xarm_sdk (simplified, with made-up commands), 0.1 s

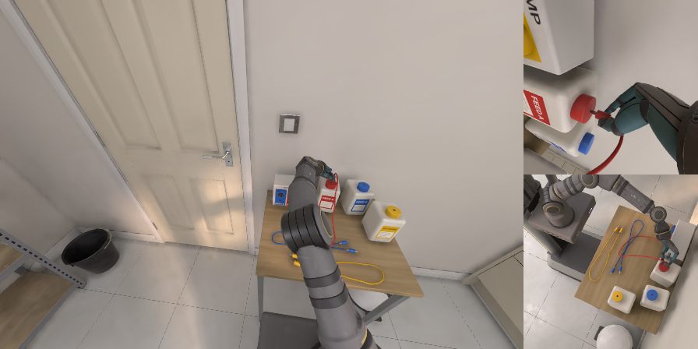R 666 -68 204, 2 -80 -60, 100 1 2, 3, tips 14 28 104, 13 49 105, 5 38 52. Base. Camera 26 170 699, 78 10 -62, 13 -99 0
arm.set_servo_cartesian([665.8, -67.8, 203.9, 178.5, 53.1, 89.4])
arm.set_gripper_position(34)
arm.move_thumb(13.9, 27.6, 104.0)
arm.move_index(13.2, 48.8, 105.2)
arm.move_middle(5.4, 38.1, 52.1)
base.move(0.0, 0.0, 0.0)

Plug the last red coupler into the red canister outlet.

arm.set_servo_cartesian([665.7, -65.9, 205.6, 178.5, 53.1, 89.4])
arm.set_gripper_position(0)
arm.move_thumb(13.9, 39.6, 100.0)
arm.move_index(15.2, 35.8, 100.2)
arm.move_middle(5.4, 37.4, 52.8)
base.move(0.2, -0.1, 0.0)
